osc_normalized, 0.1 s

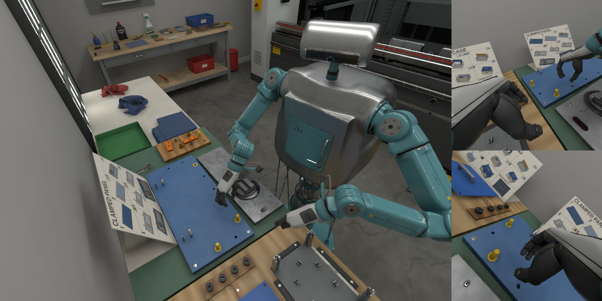R 482 -79 74, 3 4 -100, 100 6 3, 28, tips 15 25 124, 24 68 125, 7 68 126. L 408 151 136, -10 -49 -86, -98 19 1, 36, tips 15 -12 124, 15 -82 125, 6 -44 74. Base. Camera 803 399 828, -43 -63 -65, -79 61 -7

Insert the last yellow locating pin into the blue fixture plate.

[-0.029, -0.183, 0.014, 0.085, -0.007, -0.111, 0.41, 0.000, 0.000, 0.000, 0.000, 0.000, 0.000, 0.000, 0.000, 0.000, 0.000, 0.000, 0.000, 0.000, 0.000, 0.000, 0.24, 0.000, 0.000, 0.000, 0.000, 0.000, 0.000, 0.000, 0.000, 0.000, 0.000, 0.000, 0.000]
